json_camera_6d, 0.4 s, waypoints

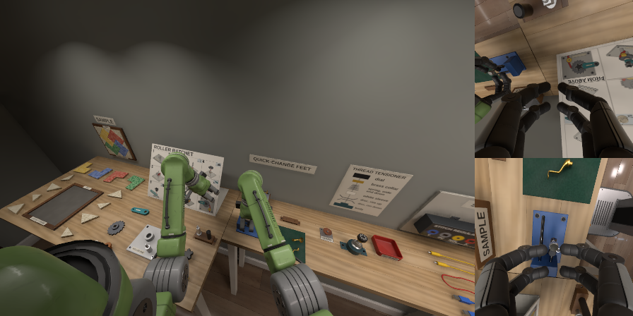R 46 289 700, 0 81 59, -16 58 -80, 16, tips 18 -16 131, 18 16 131, -18 16 130, -18 -16 130. L -118 165 707, 33 56 76, -80 -26 53, 10, tips 18 13 147, 18 -13 147, -18 -13 146, -18 13 147. Base. Camera 705, 0 -81 -59
{"right": {"position": [0.046, 0.289, 0.700], "rotation": [0.986, 0.097, -0.132, -0.164, 0.578, -0.800], "gripper": 0.016, "thumb": [0.018, -0.016, 0.131], "index": [0.018, 0.016, 0.131], "middle": [-0.018, 0.016, 0.130], "ring": [-0.018, -0.016, 0.130]}, "left": {"position": [-0.118, 0.165, 0.707], "rotation": [-0.497, 0.787, -0.365, -0.804, -0.260, 0.535], "gripper": 0.010, "thumb": [0.018, 0.013, 0.147], "index": [0.018, -0.013, 0.147], "middle": [-0.018, -0.013, 0.146], "ring": [-0.018, 0.013, 0.147]}, "base": [0.000, 0.000, 0.000]}

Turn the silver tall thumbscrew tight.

{"right": {"position": [0.048, 0.289, 0.699], "rotation": [0.986, 0.096, -0.133, -0.164, 0.577, -0.800], "gripper": 0.016, "thumb": [0.018, -0.016, 0.131], "index": [0.018, 0.017, 0.131], "middle": [-0.018, 0.016, 0.130], "ring": [-0.018, -0.016, 0.130]}, "left": {"position": [-0.119, 0.165, 0.707], "rotation": [-0.495, 0.791, -0.361, -0.803, -0.258, 0.537], "gripper": 0.011, "thumb": [0.018, 0.013, 0.147], "index": [0.018, -0.013, 0.147], "middle": [-0.018, -0.013, 0.147], "ring": [-0.018, 0.013, 0.147]}, "base": [0.000, 0.000, 0.000]}
